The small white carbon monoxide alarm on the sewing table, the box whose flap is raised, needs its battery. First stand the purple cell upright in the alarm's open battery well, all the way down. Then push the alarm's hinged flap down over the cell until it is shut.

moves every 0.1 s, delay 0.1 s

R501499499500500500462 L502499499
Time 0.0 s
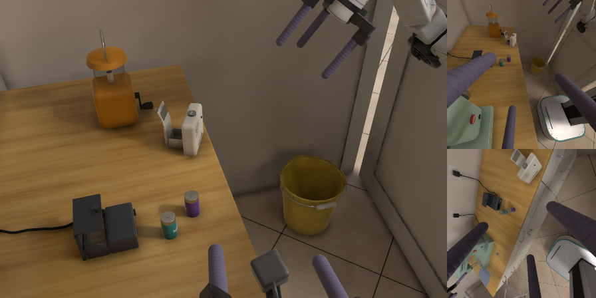C540 R539611451443581490509519598116e633628499 L512609319494544589593470521116e605544241

R494505495499503499500
R482514488498507498500
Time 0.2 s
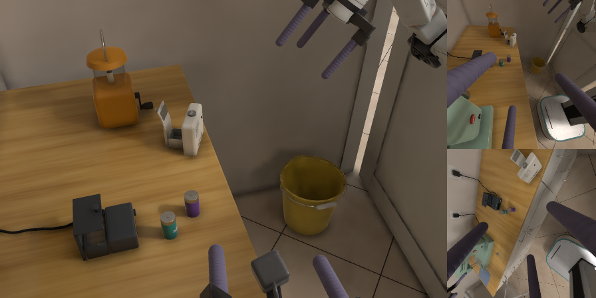C540 R539612451443582490510519598115e633628499 L512609319494544589593470521116e605544241

R472522481497510496500
R466527478496512495500
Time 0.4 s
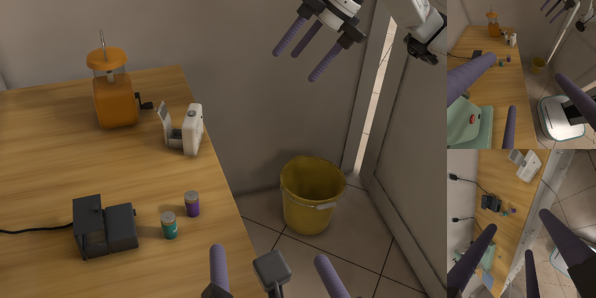C540 R534616448444583492517520596077e630626499 L512608319494545589593470521116e605544241

R464529477496512495500
R464529477495513496500
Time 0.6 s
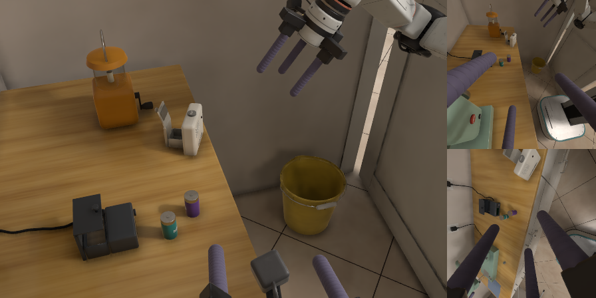C540 R525623443448585494527522594078e623622501 L511609319494545589593470521116e605544241

R465528477495513496500
R465528477496512496500
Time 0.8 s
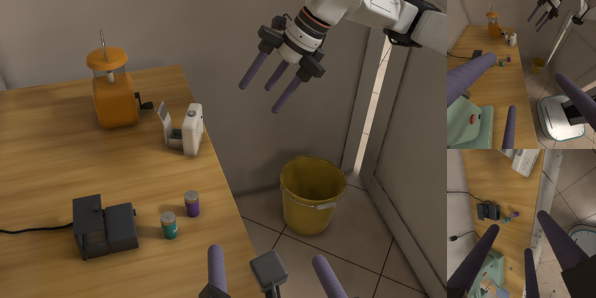C540 R517630438451587497537524590078e615616502 L512609319494545589593470521116e605544241

R467527478496512496500
R469524480496511497500
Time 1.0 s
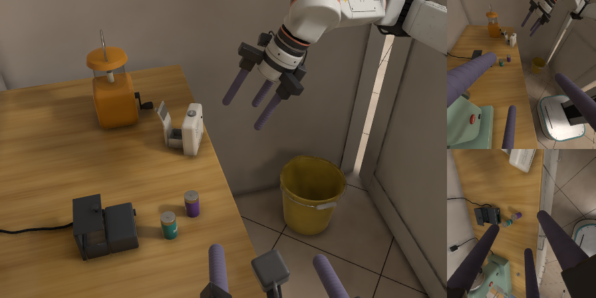C540 R509636433454589499546525585078e607608501 L512609319494545589593470521116e605544241

R471523481496510497500
R472524481495511497500
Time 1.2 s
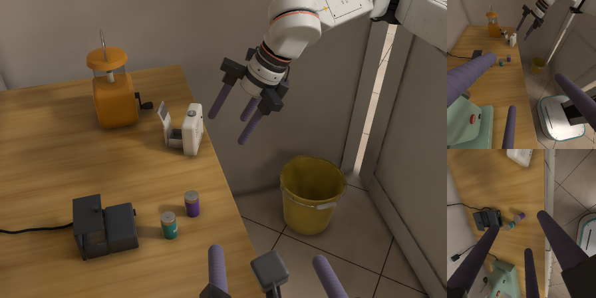C540 R502642429457590500554525580078e599599500 L512609319494545589593470521116e605544241

R471525481495511497500
R470528481495511496500
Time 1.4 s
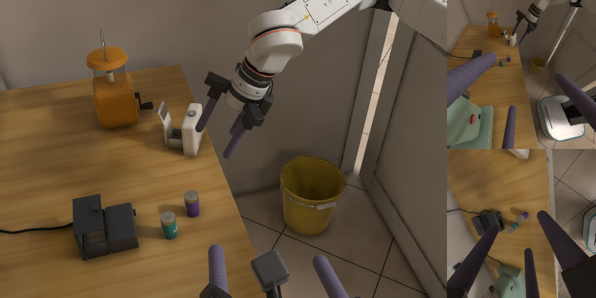C540 R495648425460591501562526574078e591589497 L512609319494545589593470521116e605544241

R469533482495512495500
R475533486495512496500
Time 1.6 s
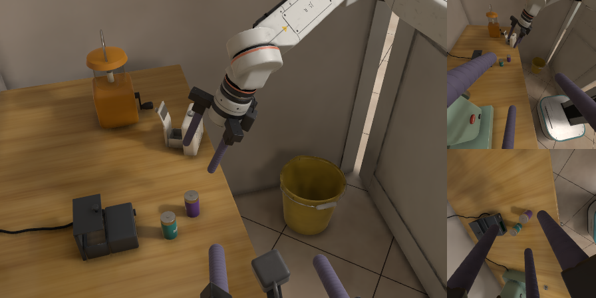C540 R488655421464593502569526568078e582580491 L512609319494545589593470521116e605544241

R485530493496509498500
R494519498497505499500
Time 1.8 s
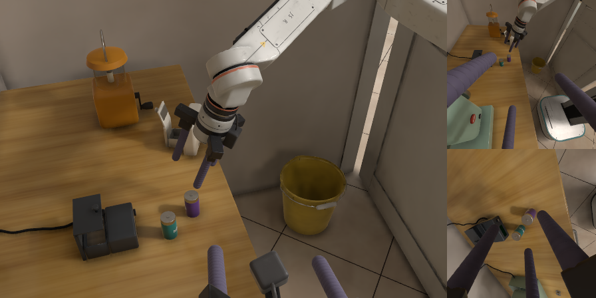C540 R483662419467594502575525561078e574577485 L511609319494544589593470521116e605544241

R499506500
R501499500
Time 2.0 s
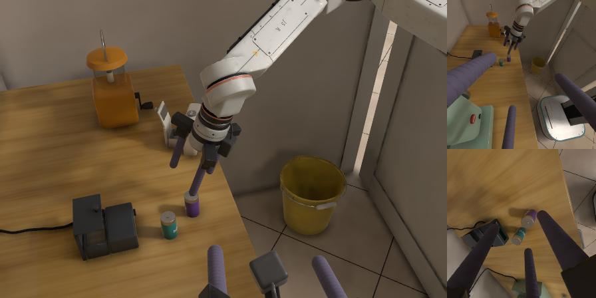C540 R482666419468595502578525558078e571577483 L512609319494545589593470521116e605544241

hold
hold
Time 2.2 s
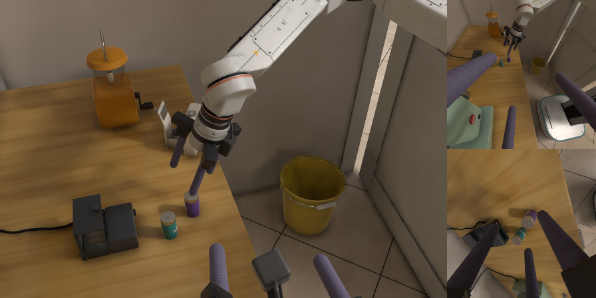C540 R482666419468595501577526558078e571577483 L512608319494545589593470521116e605544241

hold
hold
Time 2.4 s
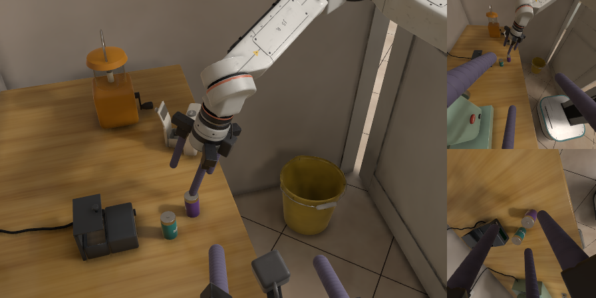C540 R482666419467595501577526558078e571577483 L512609319494544589593470521116e605544241

hold
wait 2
R502498499
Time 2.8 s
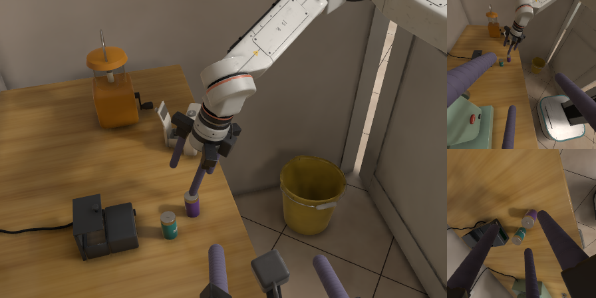C540 R482666419467595501577526558078e571577483 L512609319494544589593470521116e605544241

R502497499
hold
hold
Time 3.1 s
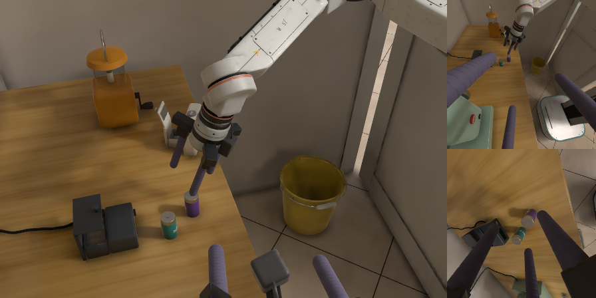C540 R482666419467595501577526558078e571577483 L512609319494544589593470521116e605544241

hold
R499503500500500495500
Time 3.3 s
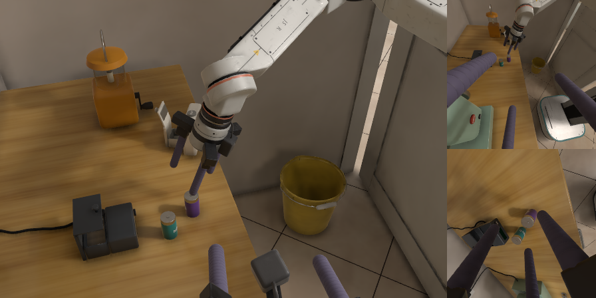C540 R482666419467595501577526558078e571577484 L512609319494544589593470521116e605544241

R497507500500500490500
R494509499500501486500
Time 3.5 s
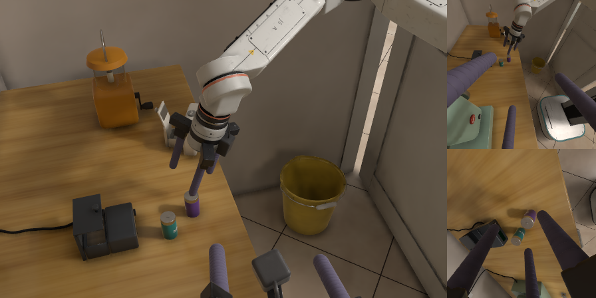C540 R481667419472596501578522558078e570577482 L512608319494545589593470521116e605544241

R494511499500501485500
R494513499499500485500
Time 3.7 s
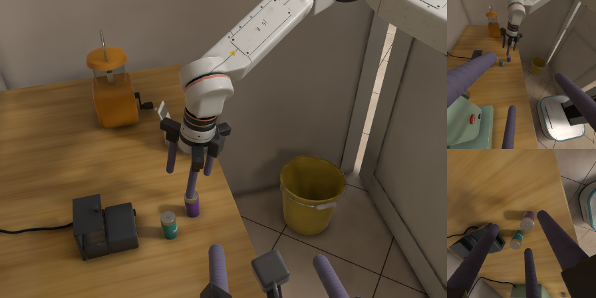C540 R480669419481598501580515557078e565575478 L512609319494545589593470521116e605544241

R496515499499500487492
R498518499499500492500
